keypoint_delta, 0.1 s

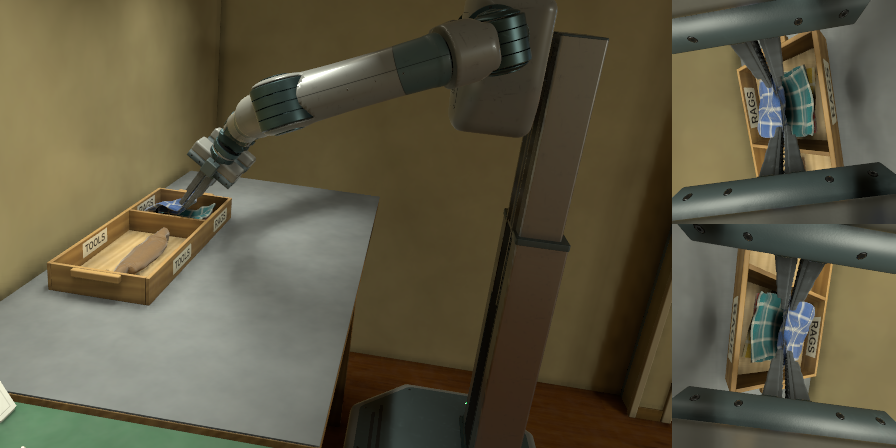R -317 515 1604, -57 82 -6, -82 -56 13, 5. L -326 515 1506, -53 82 22, 82 56 -13, 3. Base. Camera 604, 3 34 94, 99 -10 0

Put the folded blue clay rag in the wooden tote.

R510510499497496500505502499 L511510499505503498497498500 B500500500
